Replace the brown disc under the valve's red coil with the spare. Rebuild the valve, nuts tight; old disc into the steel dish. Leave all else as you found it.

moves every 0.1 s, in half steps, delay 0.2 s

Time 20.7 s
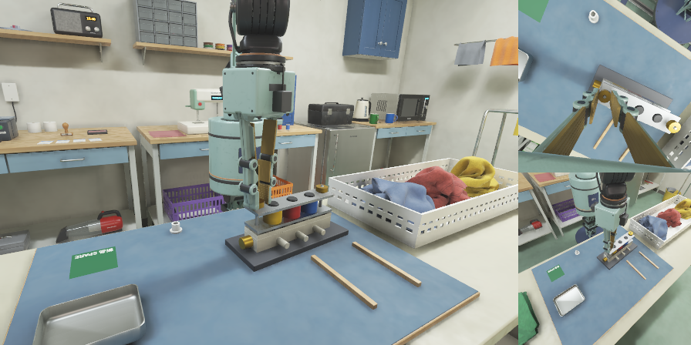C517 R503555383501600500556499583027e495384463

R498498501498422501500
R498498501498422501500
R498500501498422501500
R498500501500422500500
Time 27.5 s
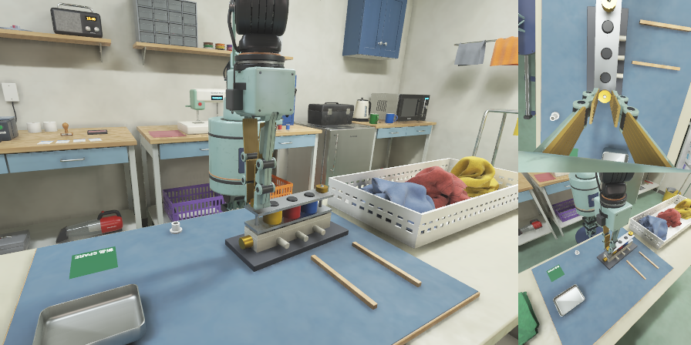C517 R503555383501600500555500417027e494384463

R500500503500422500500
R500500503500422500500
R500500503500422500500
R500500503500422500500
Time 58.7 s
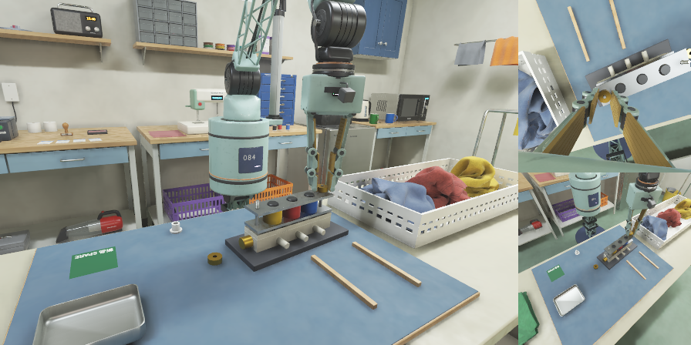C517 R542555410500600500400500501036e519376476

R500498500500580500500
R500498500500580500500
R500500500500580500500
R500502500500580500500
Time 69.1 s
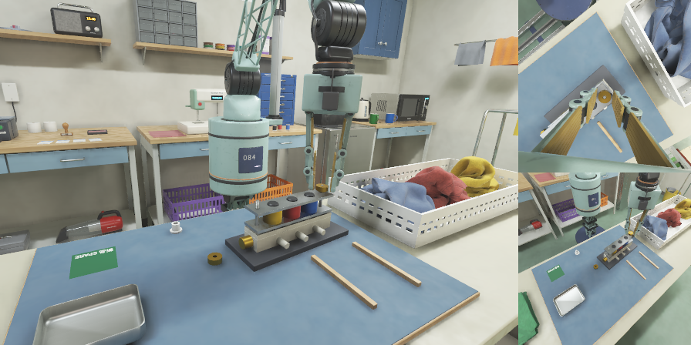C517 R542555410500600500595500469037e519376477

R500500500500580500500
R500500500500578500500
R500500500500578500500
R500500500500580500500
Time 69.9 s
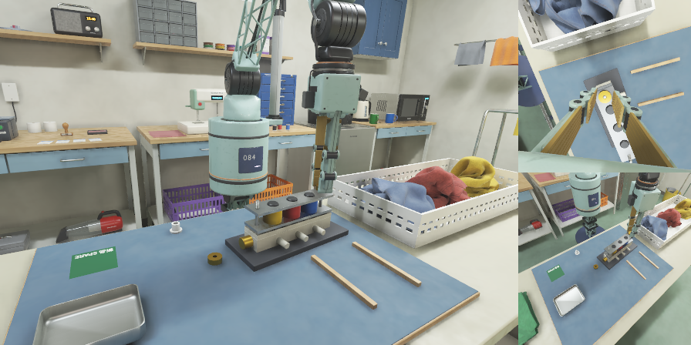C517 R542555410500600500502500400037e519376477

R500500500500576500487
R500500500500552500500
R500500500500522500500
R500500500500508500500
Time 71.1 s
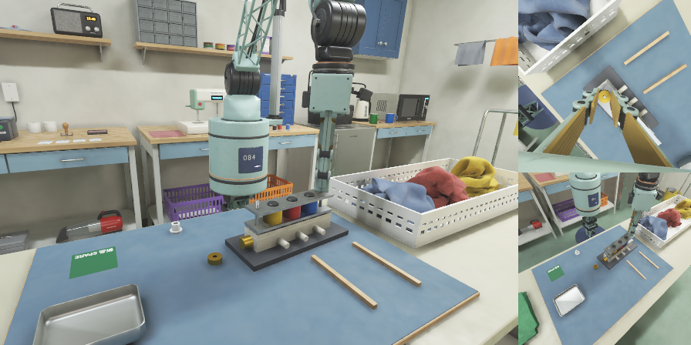C517 R542555410500600500482500402027e519376477

R501500502500422500500
R501500502500422500500
R501500502499422498500
R501500502499422498500
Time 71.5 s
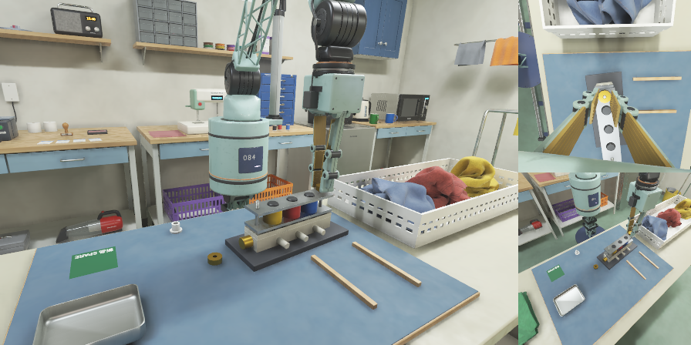C517 R542555410500600500541500409027e519376477

R501498502500422500500
R501498502501422502500
R501500502500422500500
R501500502500422500500
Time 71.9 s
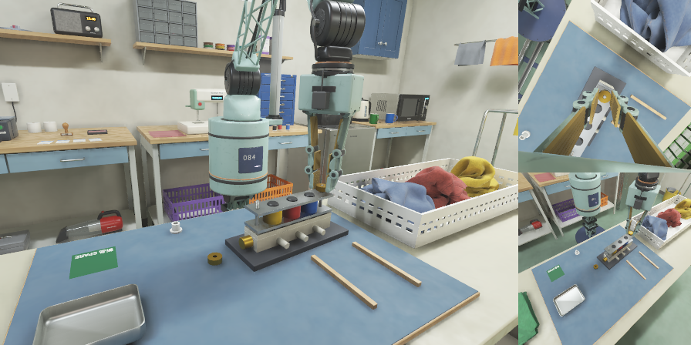C517 R542555410500600500586500449027e519376477

R501500502500422500500
R501500502502422499500
R500500503502422499500
R500500503500422500500
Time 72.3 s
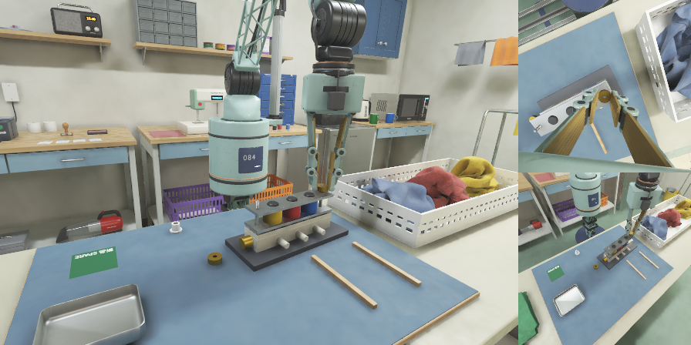C517 R542555410500600500600500506027e519376477

R500500503500420500500
R501500502500422500500
R501500502500422500500
R501500502500422500500
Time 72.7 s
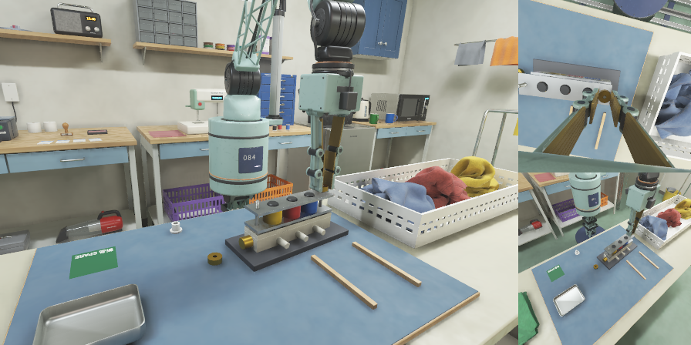C517 R542555410501600500578500562027e519376477

R498498501500422500500
R498498501500422500500
R500498500500422500500
R501498502500422500500
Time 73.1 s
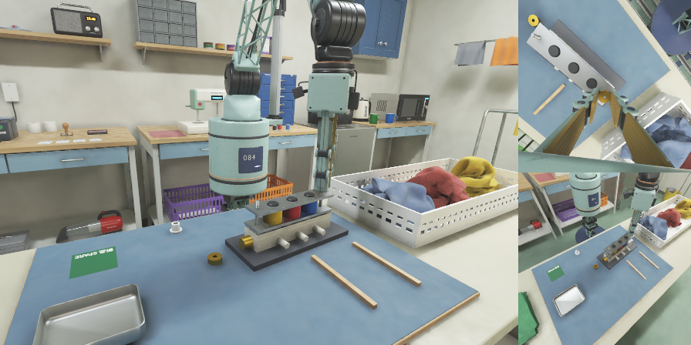C517 R542555410501600500522500598027e519376477

R501498502498422501500
R500498500500422500500
R500498500500422500500
R500500500500422497500
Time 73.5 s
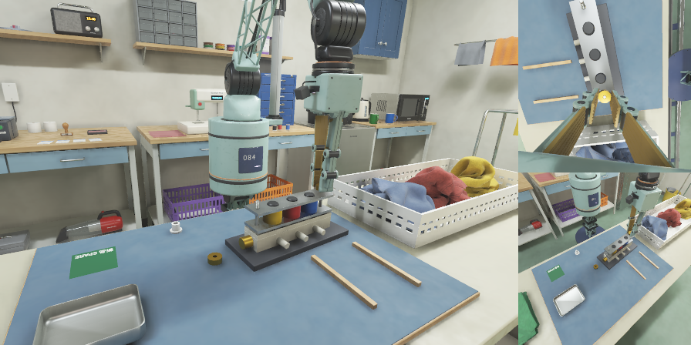C517 R542555410500600500469500595027e519376477

R500500500499422498500
R500500500498424501500
R500498500498422501500
R500498500500422500500
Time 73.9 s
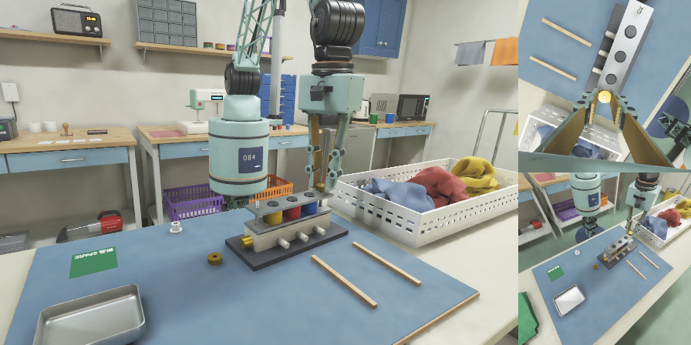C517 R542555410501600501421500561027e519376477

R500498500502422499500
R500500500500440500500
R500500500499472498500
hold
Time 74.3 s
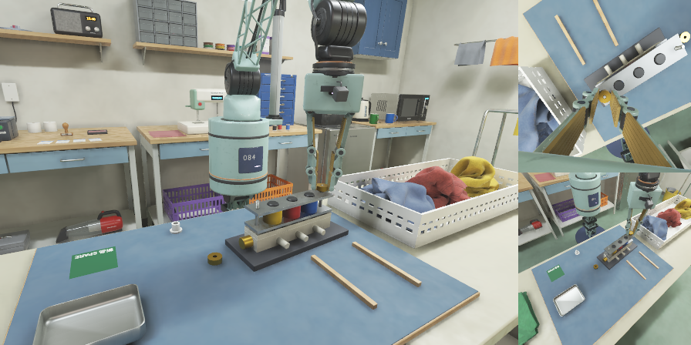C517 R542555410500600501400500505027e519376477

R500500500500500500500
hold
hold
R500500500500504500510
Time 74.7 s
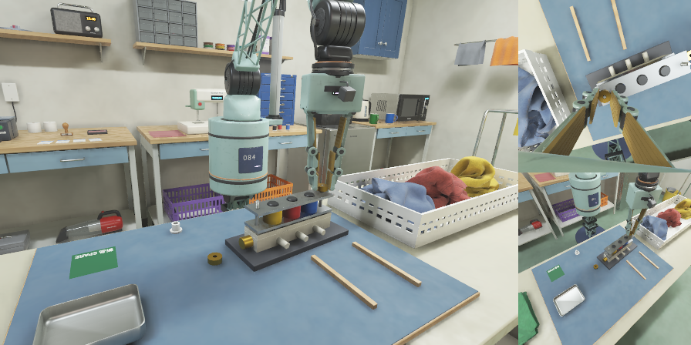C517 R542555410500600500400500493027e519376477

R500500500500512500500
R500500500500538500500
R500500500500566500500
R500500500500578500500
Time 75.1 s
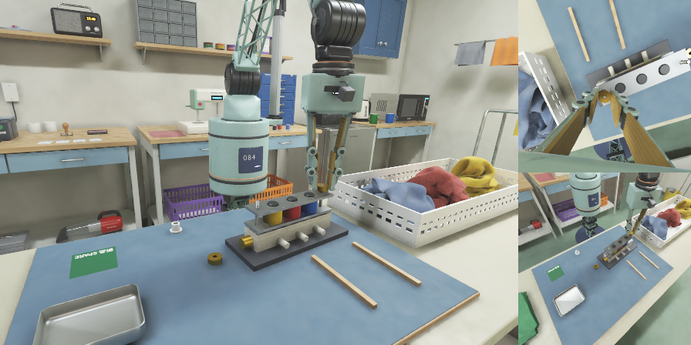C517 R542555410500600500400500497035e519376477

R500500500500580500500
R500500500500580500500
R500500500500580500500
R500500500500580500500
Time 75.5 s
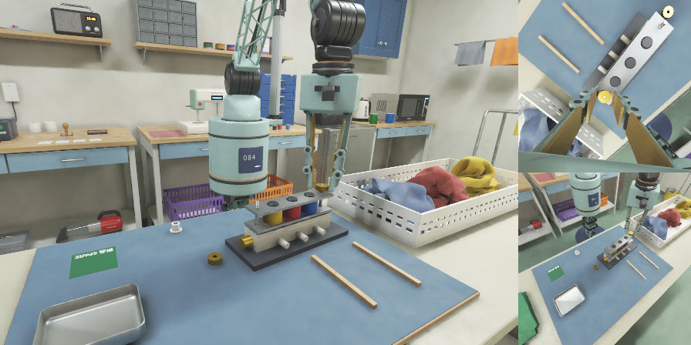C517 R542555410501600500413500550037e519376477

R500500500501580502500
R500500500503580500500
R500500500500578500500
R500500500500578500500
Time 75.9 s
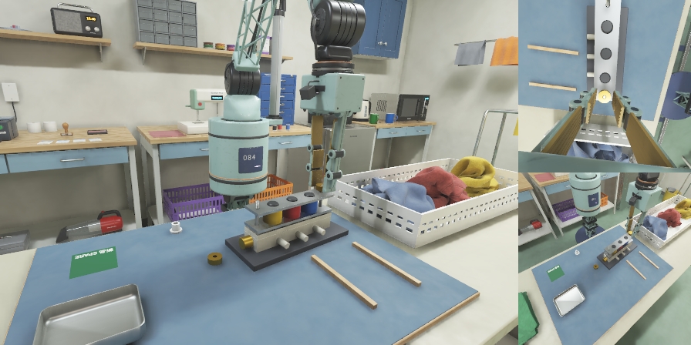C517 R542554410500600500466500594037e519376477

R501498502500580500500
R500500500500580500500
R500500500500580500500
R500500500500580500500
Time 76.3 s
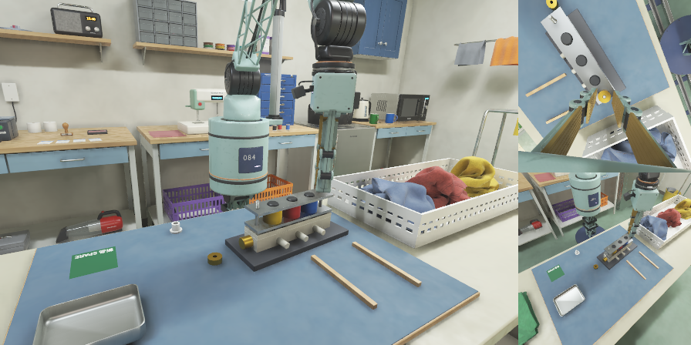C517 R542554410500600500519500598037e519376477

R500500500500578500500
R500500500500578500500
R500500500502580499500
R500500500502580499500
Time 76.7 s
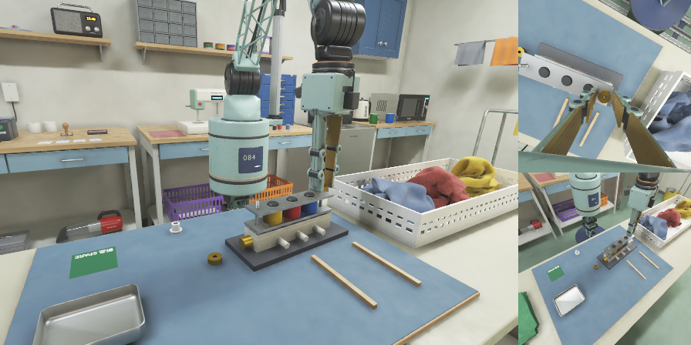C517 R542554410500600500572500569037e519375477

R500500500500580500500
R500500500501580502500
R500500500501580502500
R500500500500580500500
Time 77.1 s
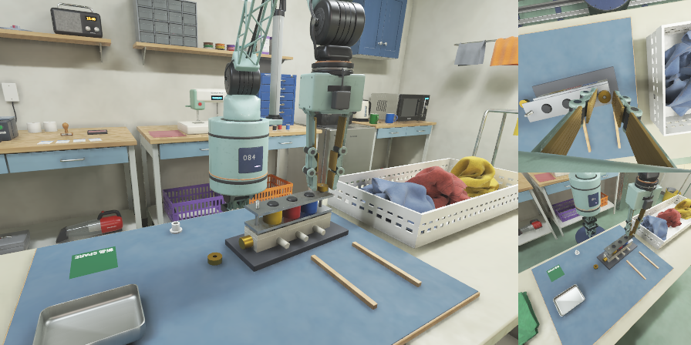C517 R542554410501600500599499515037e519375477

R500500500500578500500
R500500500500580500500
R500500500500580500500
R500500500500580500500
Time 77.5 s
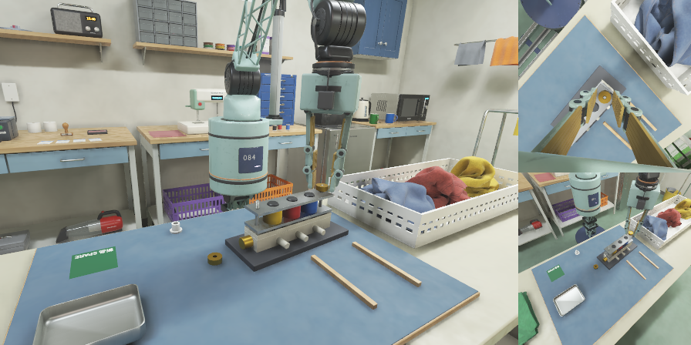C517 R542554410500600500589500455037e519376477

R500500500500580500500
R500500500500578500500
R500500500500578500500
R500500500500580500500
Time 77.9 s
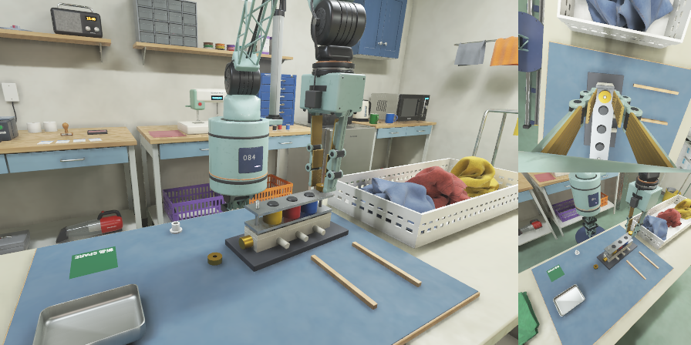C517 R542554410500600500546500411037e519376477

R500500500500580500500
R500500500500580500500
R500500500502580499500
R500500500502576499487
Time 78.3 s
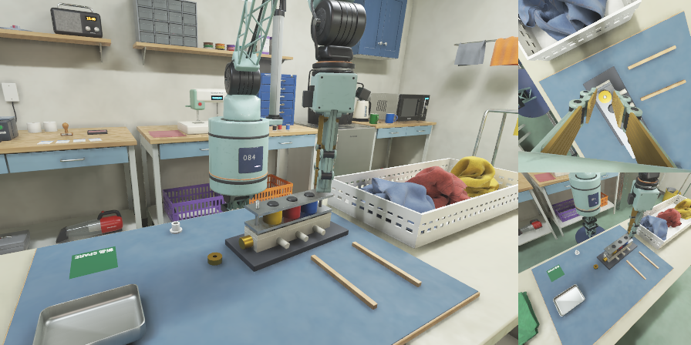C517 R542554410500600500479500402037e519375477

R500500500500550500500
R500500500500522500500
R500500500500508500500
R500500500
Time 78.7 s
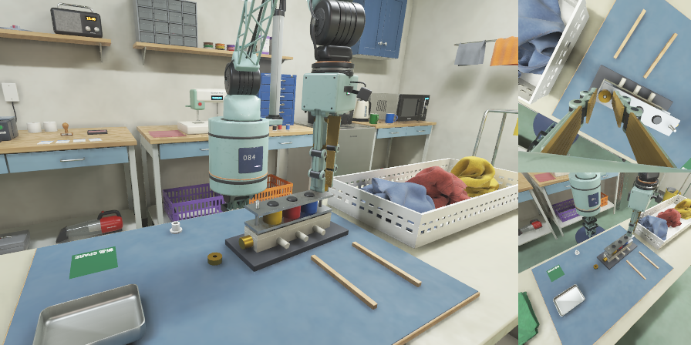C517 R542554410501600500438501421037e519376477

R500500500500474500500
R500500500500440500500
R500500500500422500500
R501500502500420500500
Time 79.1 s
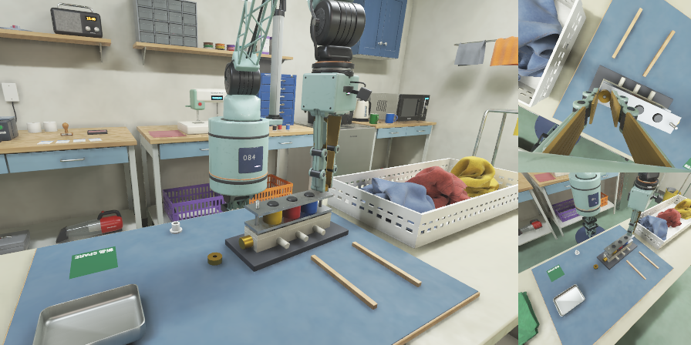C517 R542555410501600500442500419027e519375477

R501500502500422500500
R501500502500422500500
R501500502500422500500
R501500502500422500500
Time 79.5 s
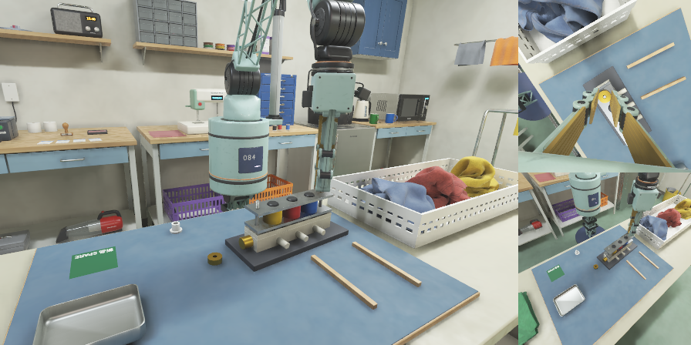C517 R542554410501600500505500400027e519376477

R501500502500422500500
R501500502500422500500
R501500502500422500500
R501500502500422500500
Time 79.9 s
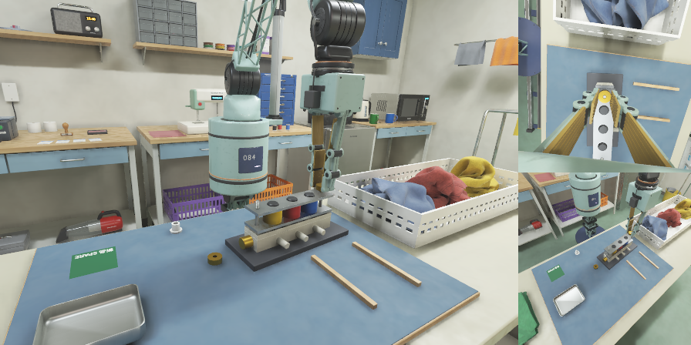C517 R542554410501600500561500421027e519376477

R501500502500422500500
R501500502500422500500
R501500502500422500500
R500500503500420500500
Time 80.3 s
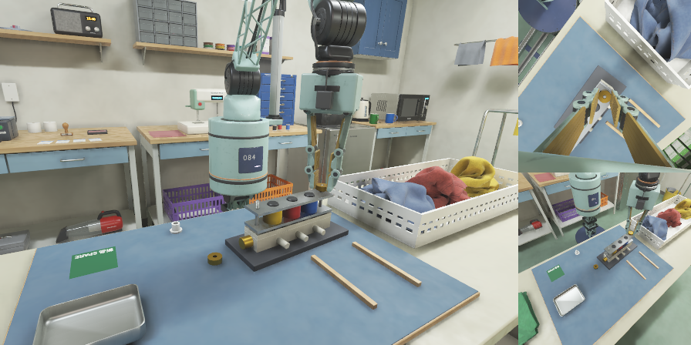C517 R542554410500600500593500462027e519376477

R500500503499422498500
R500500503499422498500
R500500503500422500500
R501500502501422502500
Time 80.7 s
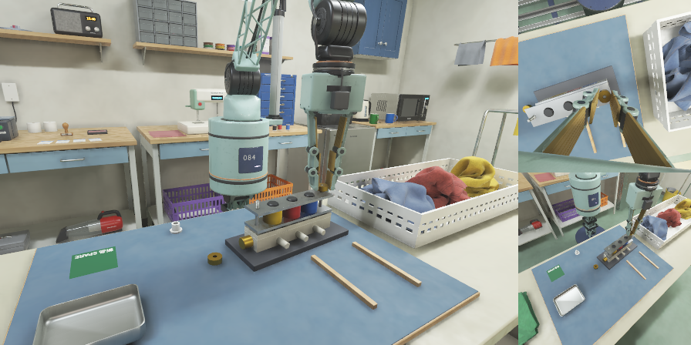C517 R542554410501600500598500522027e519375477

R500500503501422502500
R500500503500422500500
R498500501500422500500
R498500501500422500500
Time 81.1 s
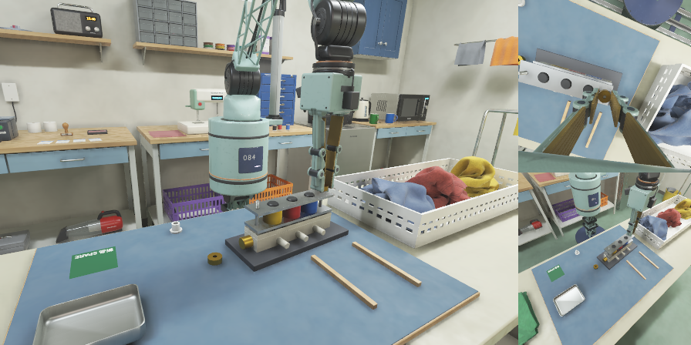C517 R542554410500600500568500573027e519376477

R498500501500422500500
R500500503500422500500
R501500502500422500500
R500500500500422500500
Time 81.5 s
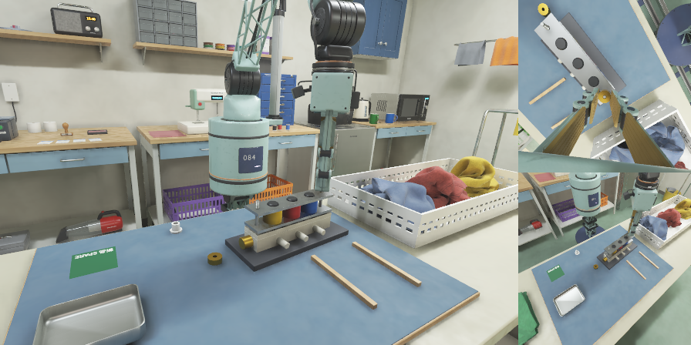C517 R542554410501600500515500599027e519376477

R498500501498422501500
R498500501498422501500
R500500500500422500500
R500500500502422499500
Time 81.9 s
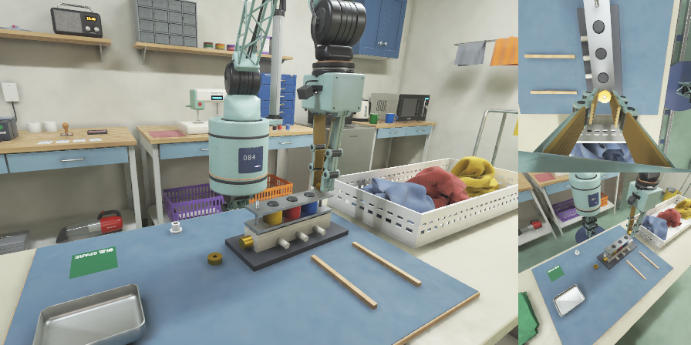C517 R542554410500600500449500586027e519375477

R500500500500422500500
R500500500499422498500
R500500500499422498500
R500500500500422500500
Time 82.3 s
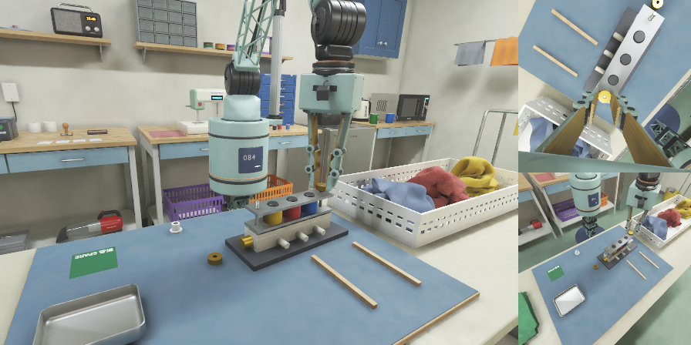C517 R542554410500600501413500549027e519376477

R500500500498440501500
R500500500500472500500
hold
R500500500500500500500
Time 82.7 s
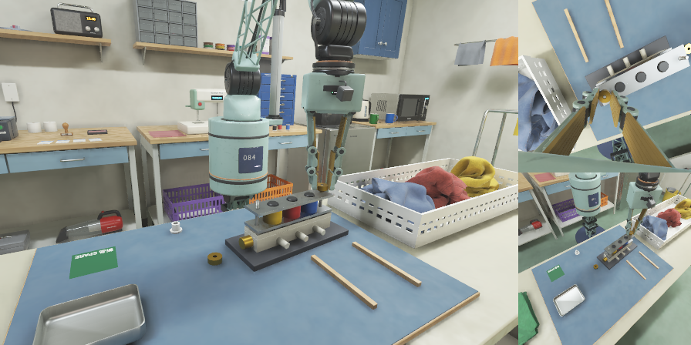C517 R542554410500600500400500496027e519376477

hold
R500500500500502500509
R500500500500504500500
R500500500500524500500
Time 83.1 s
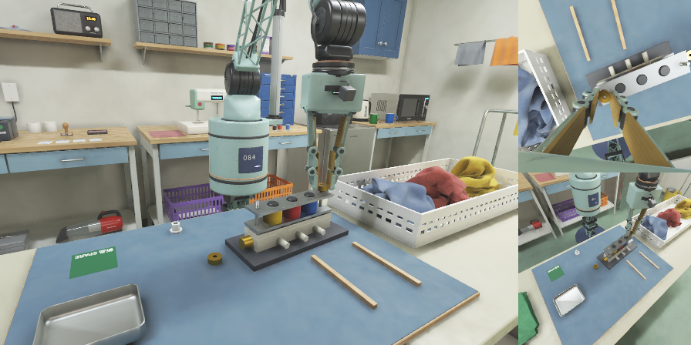C517 R542554410500600500400500493027e519376477

R500500500500554500500
R500500500500574500500
R500498500500580500500
R500500500500580500500
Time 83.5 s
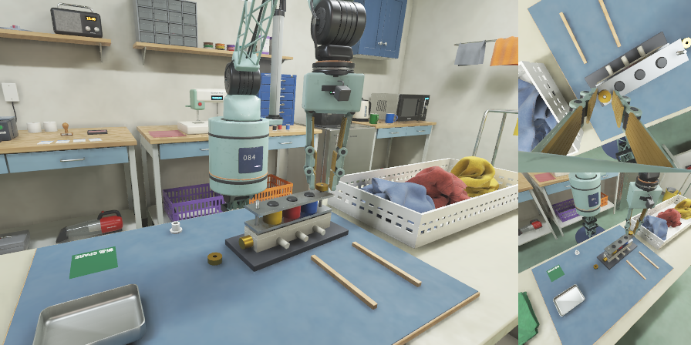C517 R542554410500600500401500514036e519376477

R500500500500580500500
R500500500500580500500
R500500500501580502500
R500500500501578502500
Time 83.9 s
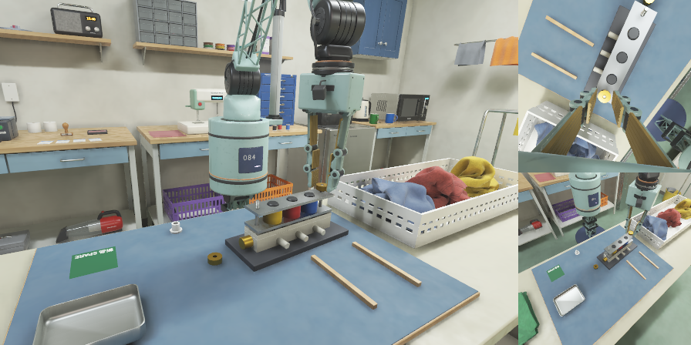C517 R542554410501600500433500574036e519375477

R500502500500578500500
R500500500500580500500
R500500500500580500500
R500500500500580500500
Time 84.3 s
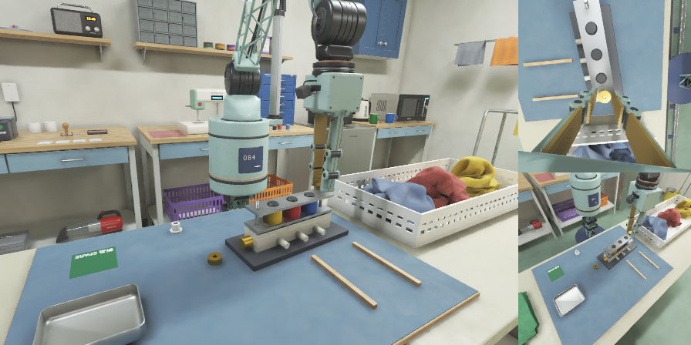C517 R542554410500600500480500598036e519375477

R500498500500580500500
R502500499500580500500
R500500500500578500500
R500500500500578500500
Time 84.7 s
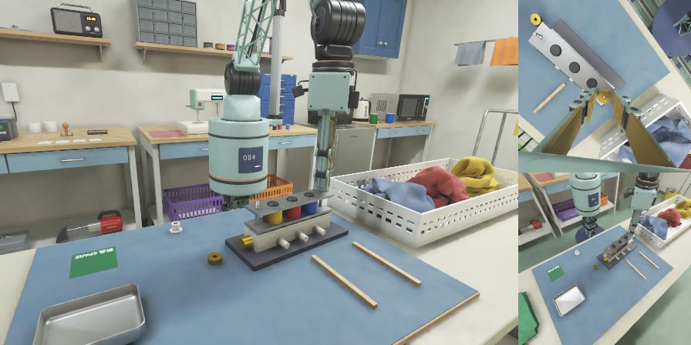C517 R542554410500600500541500591036e519375477

R500500500502580499500
R500500500502580499500
R500500500500580500500
R500500500500580500500
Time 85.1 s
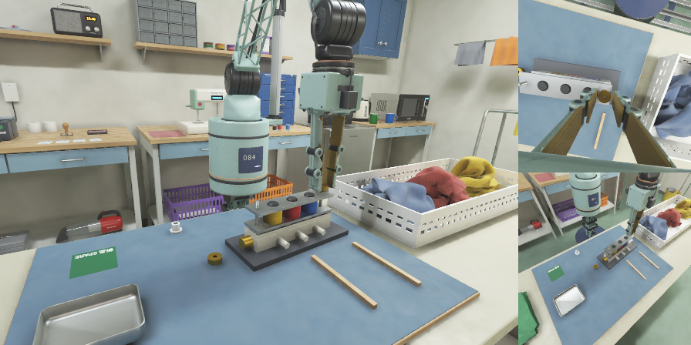C517 R542554410501600500586499551036e519375477

R500500500501580502500
R500500500501578502500
R500500500500578500500
R500500500500580500500
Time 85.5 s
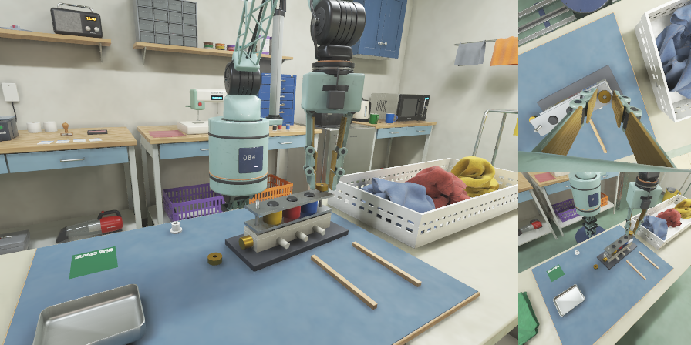C517 R542554410500600500599500483036e519376477

R500500500500580500500
R500500500500580500500
R500500500500580500500
R500500500500578500500
